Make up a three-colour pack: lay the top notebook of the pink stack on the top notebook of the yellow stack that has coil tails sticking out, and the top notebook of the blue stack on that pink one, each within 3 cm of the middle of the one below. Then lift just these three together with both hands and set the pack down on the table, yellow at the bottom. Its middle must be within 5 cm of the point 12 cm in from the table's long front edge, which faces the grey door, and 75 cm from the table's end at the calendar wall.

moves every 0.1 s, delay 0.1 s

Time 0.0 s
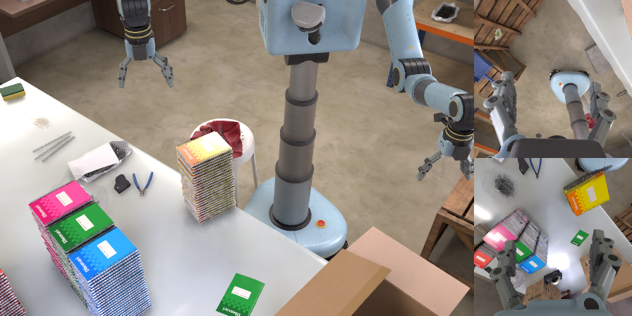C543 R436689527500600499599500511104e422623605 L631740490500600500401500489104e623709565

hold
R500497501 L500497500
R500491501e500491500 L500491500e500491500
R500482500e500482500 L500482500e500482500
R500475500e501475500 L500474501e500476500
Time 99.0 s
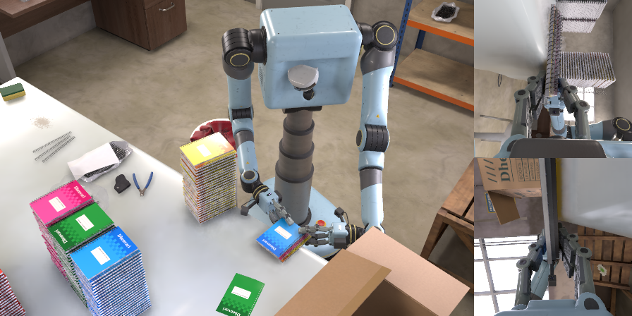C543 R537821516555505417497600503016e497800642 L545822508400503505497400500017e608776571

hold
hold
R500499500
hold
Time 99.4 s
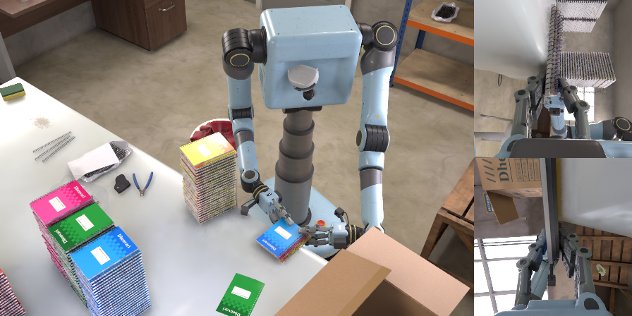C543 R537821516555506417496600504016e497800642 L545822508400504505496400500017e607777572

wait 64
L500500500500500500500
hold
hold
R500499500500500499500
R500499500500500499528 L500500500500500500527
hold
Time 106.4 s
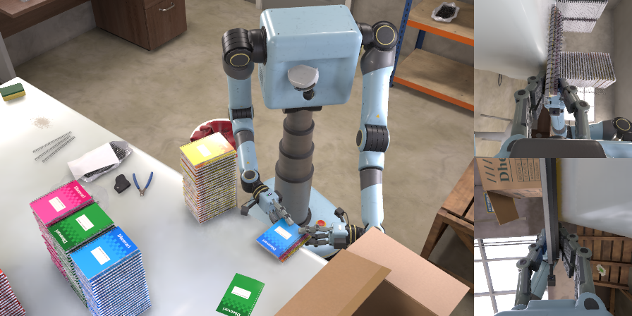C543 R537821516555505417496600504017e497800642 L545822508400504505496400500018e607777572

hold
hold
hold
hold
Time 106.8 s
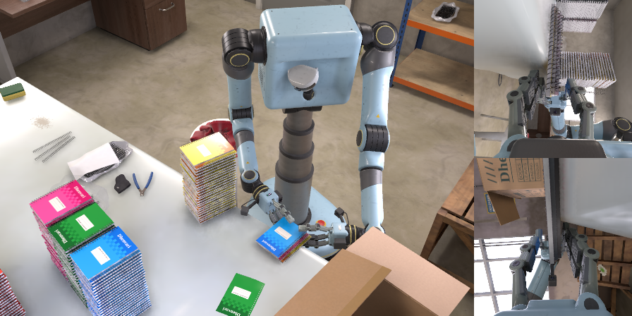C543 R537821516555505417497600504045e497800642 L545823508400504505496400500044e607776571

L503499500
L511499500
R502500502500499500500 L521499500500500500504
R506500506500496500500 L531498500
R512500512500492499500 L536496502500501500509
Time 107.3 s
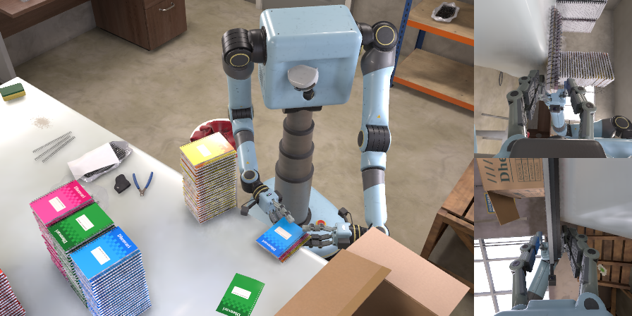C543 R537821516555505417497600504045e497800642 L549822508400504505496400500044e610778572

R518500518500488499500 L535493508499503498500
R522500523500485500500 L526488514499505496505
R522500527500485500500 L509483520499507494500
R519499530500486499500 L494481521499508494500
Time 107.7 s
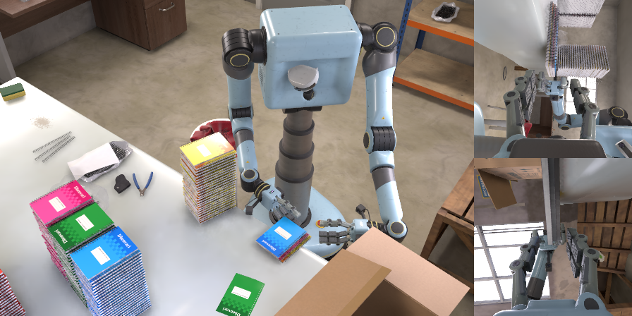C543 R543821523567505426496600504045e497800643 L563820511401508508493400501058e616784579

R512499535500489499500 L485483520499507495500
R507499540500492500500 L484488516500506496500
R505499543500493500500 L486494510500504497500
R504499539500494500500 L491498505500502499503
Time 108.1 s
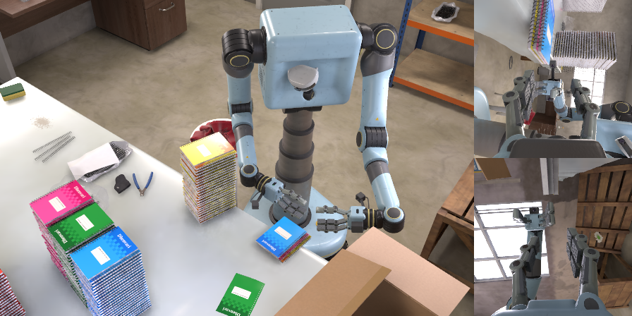C543 R549821538578505438496600504045e497798650 L559813518403516518484401503058e611789586

R503500531500495499500 L496500502500501500500
R502500521
R501500510
hold
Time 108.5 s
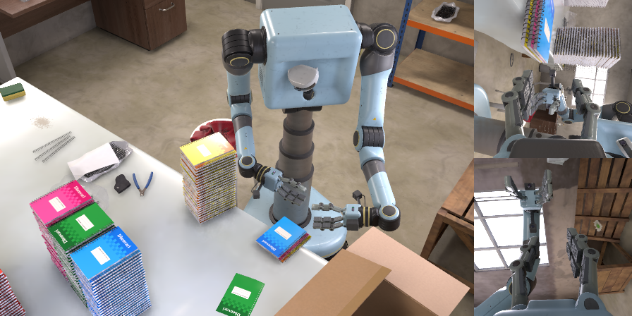C543 R550821551582505443496600504045e496794659 L556813519403517519483401503061e609789587

hold
hold
hold
L497500498500499500500
L493500495500498500500
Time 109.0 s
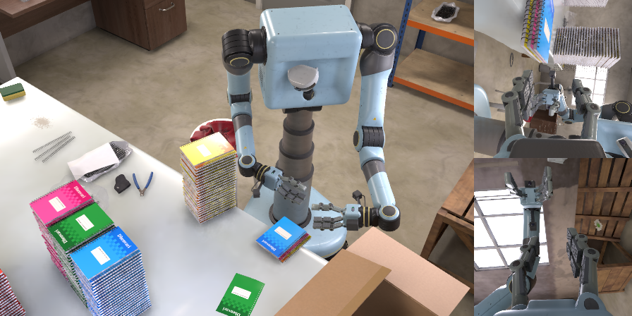C543 R550821552582505443497600503045e496793660 L556813519403517519483401503061e609789586

L488501493500498499500
L485501491499498499500
L483500491
L483499492
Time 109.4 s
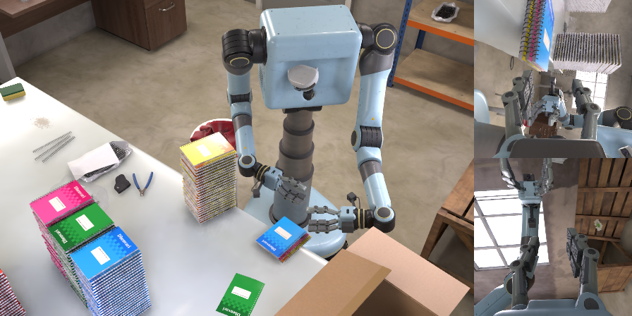C543 R550821551582505443497600503045e496793660 L551813516403518517483402503061e607788585

L483500493
L483500492
L482500492
L482500492
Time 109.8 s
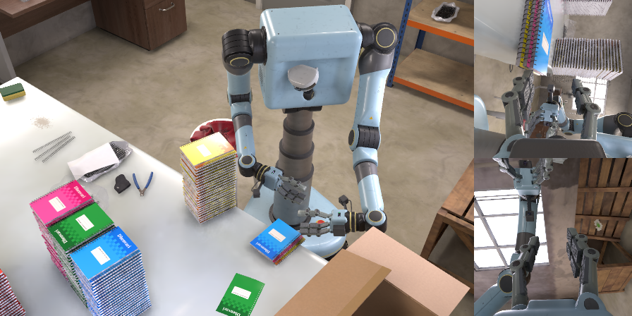C543 R550821551582505443497600503045e496793660 L544813513403518517483402503061e603784581

L482500493
L482500493
L483500492
L483500492
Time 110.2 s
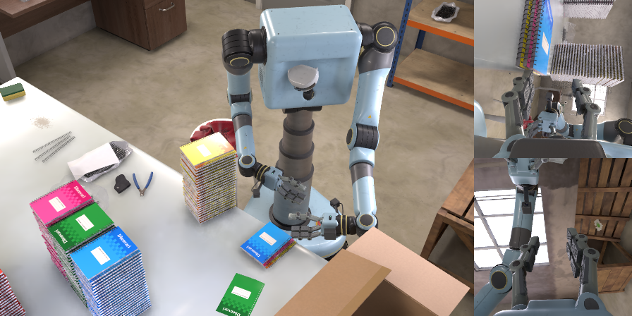C543 R550821551582505443497600503045e496793660 L536813510403518517483402504061e600780576

L483499492
L483499493
L487500494
L491500496
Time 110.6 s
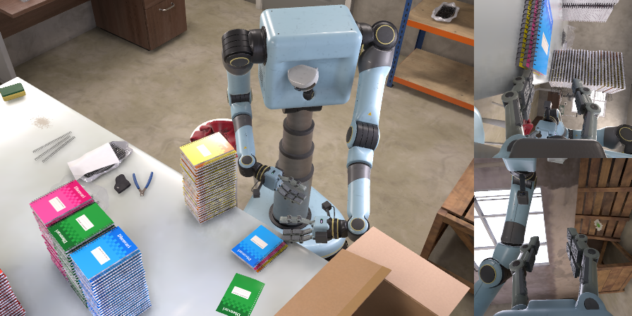C543 R550821551582505443497600503045e496793660 L529813506403518517483402503061e598773570

hold
hold
L500500500
hold
R500500500500500500510
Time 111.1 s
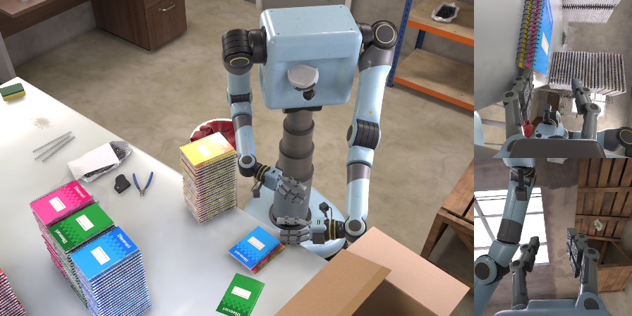C543 R550821552582505443497600503045e496793660 L528813506403518517482402504061e598769567

L503500501
R500500500500500500518 L506499502
L512498505
R500499500500500501514 L517496508501500501509
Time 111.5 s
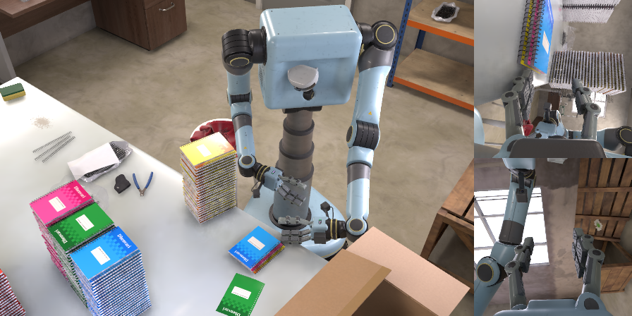C543 R550821551582505443497600503065e496793660 L530813506403518517482402503061e598771568

L523492512
R500500501500500500514 L528487513500500500522
R500500501 L531483514
R500500500500500500514 L530481515500501501514
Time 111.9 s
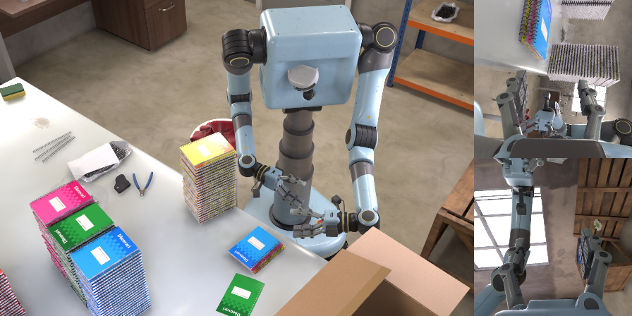C543 R550821552582505443496600503084e496793660 L540809511403519516482402503082e600781578

L524484512500501501500
L516489508
L507494504
hold
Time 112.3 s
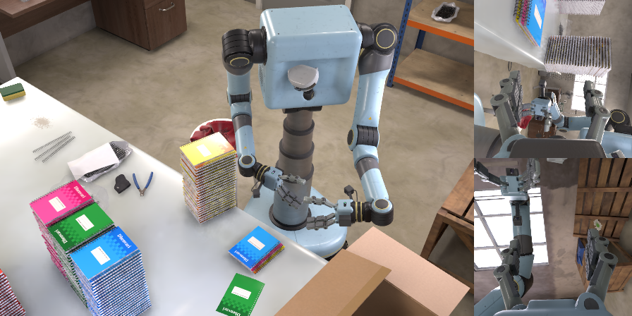C543 R550821551582505443496600503095e496794660 L549803515403518516482402503090e604787585

L500499500
hold
hold
hold
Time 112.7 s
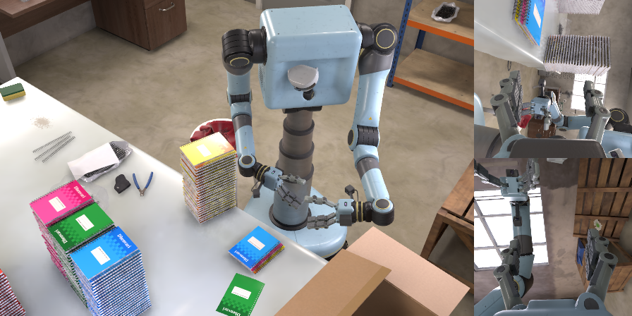C543 R550821551582505443496600503095e496793660 L549803515403518517483402503090e604787585

hold
hold
hold
hold
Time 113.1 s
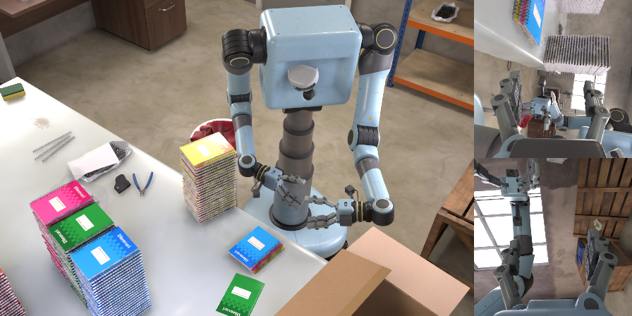C543 R550821551582505443496600504095e496793660 L549803515403518517483402503090e604787585

hold
hold
hold
hold
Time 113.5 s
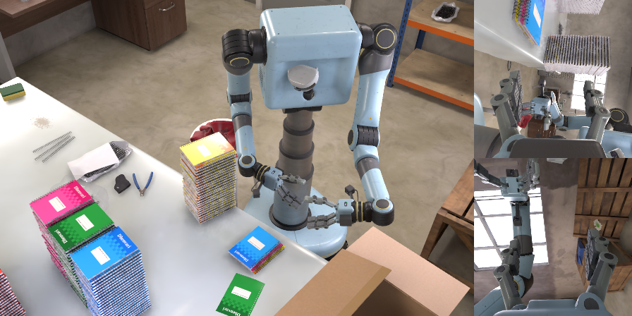C543 R550821551582505443496600504095e496793660 L549803515403518517483402503090e604787585

done
